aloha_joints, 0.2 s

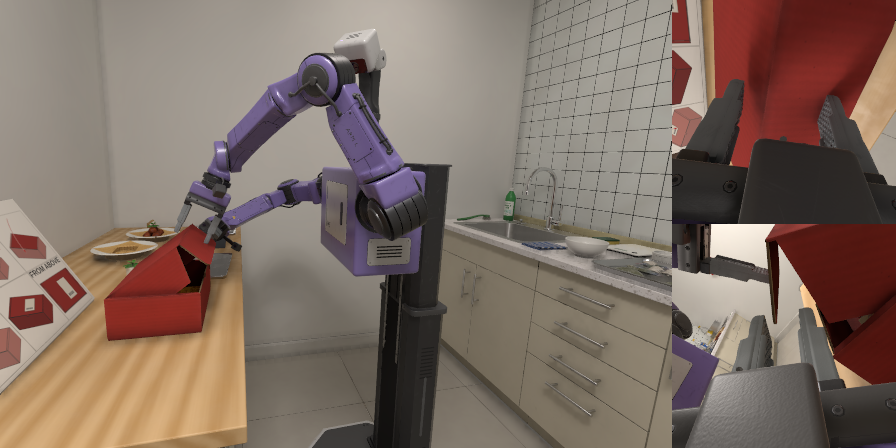R joints 72 75 87 107 23 -65 -55, 457 -157 147, 6 100 4, 75 -2 -66, 25. L joints 154 -6 45 101 -29 -53 -7, 487 -36 190, 41 0 -91, -91 1 -41, 63. Torso joints 707. Base. Camera 387 890 379, -28 -94 -18, -96 28 3
[2.696, -0.100, 0.785, 1.756, -0.513, -0.933, -0.125, 0.67, 1.259, 1.308, 1.510, 1.873, 0.400, -1.135, -0.963, 0.27, 0.707, 0.000, 0.000, 0.000]

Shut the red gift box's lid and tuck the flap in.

[2.677, -0.110, 0.775, 1.742, -0.521, -0.923, -0.130, 0.64, 1.396, 1.190, 1.500, 1.650, 0.224, -1.289, -0.781, 0.31, 0.707, 0.000, 0.000, 0.000]
